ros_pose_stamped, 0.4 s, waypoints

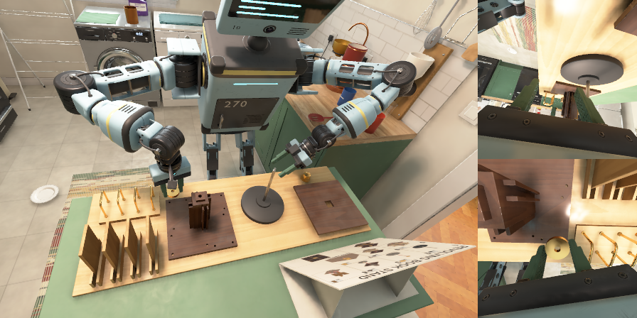R 401 -325 125, 0 -1 -100, 26 -97 1, 41. L 340 85 108, 3 -72 -69, 100 3 0, 65. Base. Camera 880 -309 749, -66 27 -70, 25 96 13
right_pose: {position: {x: 0.4014, y: -0.3248, z: 0.1254}, orientation: {x: 0.992, y: 0.130, z: 0.001, w: 0.003}}
right_gripper: {position: 0.0407}
left_pose: {position: {x: 0.3402, y: 0.0847, z: 0.1082}, orientation: {x: 0.641, y: 0.660, z: -0.271, w: 0.283}}
left_gripper: {position: 0.0646}
base: {forward: 0.0000, left: 0.0000, turn_left: 0.000}

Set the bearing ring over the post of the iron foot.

right_pose: {position: {x: 0.3672, y: -0.1847, z: 0.0960}, orientation: {x: 0.992, y: 0.130, z: 0.000, w: -0.001}}
right_gripper: {position: 0.0302}
left_pose: {position: {x: 0.3403, y: 0.0849, z: 0.1079}, orientation: {x: 0.641, y: 0.660, z: -0.271, w: 0.282}}
